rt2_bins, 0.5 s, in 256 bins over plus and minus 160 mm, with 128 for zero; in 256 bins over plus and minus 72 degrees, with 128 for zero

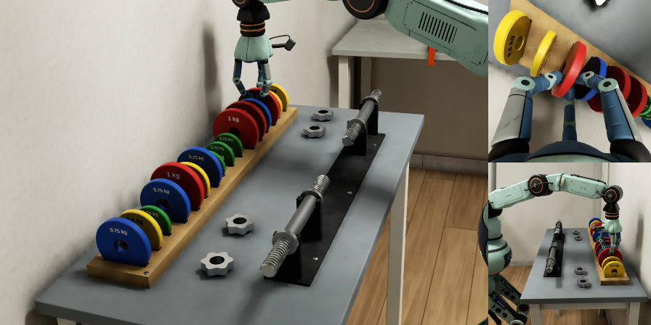R 608 -281 106, 0 1 -100, 1 100 1, 20, tips 0 -22 147, 14 8 147, -14 8 147. Base. Camera 50 1155 635, 35 -84 -42, -93 -36 -6

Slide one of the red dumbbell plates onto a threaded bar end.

0 128 128 128 128 128 128 234 128 128 128 123 125 128 129 127 128 128 128 128
